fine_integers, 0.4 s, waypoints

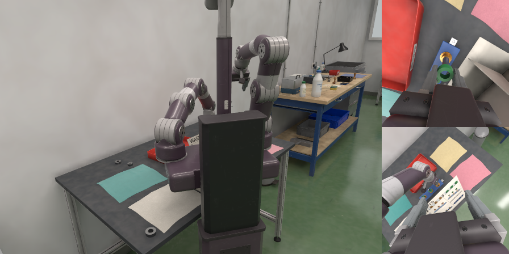R 350 -191 468, 54 0 -84, 0 -100 -1, 94. L 499 -92 123, 0 1 -100, -64 -77 -1, 38. Base. Camera -941 287 761, 92 -17 -34, -20 -98 -4
35011,-19107,46766,-30106,48,-8784,9400,49917,-9211,12333,-29470,10669,7,3798,0,0,0

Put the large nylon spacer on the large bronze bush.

35020,-18997,46777,-30112,37,-8787,9400,50034,-9643,11333,-29503,10730,-27,3305,72,38,-12
